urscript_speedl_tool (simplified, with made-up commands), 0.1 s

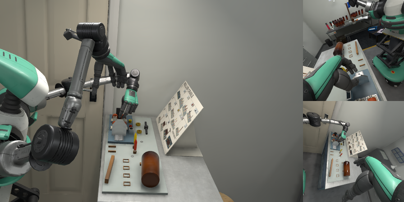R -119 344 996, 0 100 -1, 49 1 87, 96, tips 15 -12 123, 21 106 124, 4 106 125, -13 107 122, -28 104 102. L -88 646 1473, -30 95 -12, -22 6 97, 18, tips 15 -30 124, 24 -63 126, 6 -63 125, -10 -41 66, -21 -39 60. Base. Camera 1648, 4 35 93, 99 -10 0

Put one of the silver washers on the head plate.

right: speedl(in_tool([0.000, 0.000, 0.000, 0.00, 0.00, 0.00]), a=5)
right: rq_move(0)
right: set_thumb([0.000, 0.000, 0.000])
right: set_index([0.000, 0.000, 0.000])
right: set_middle([0.000, 0.000, 0.000])
right: set_ring([0.000, 0.000, 0.000])
right: set_little([0.000, 0.000, 0.000])
left: speedl(in_tool([-0.004, 0.078, -0.149, 0.06, -0.26, -0.66]), a=5)
left: rq_move(207)
left: set_thumb([0.000, 0.000, 0.000])
left: set_index([0.000, 0.000, 0.000])
left: set_middle([0.000, 0.000, 0.000])
left: set_ring([0.000, 0.000, 0.000])
left: set_little([0.000, 0.000, 0.000])
set_base([0.000, 0.000, 0.00])
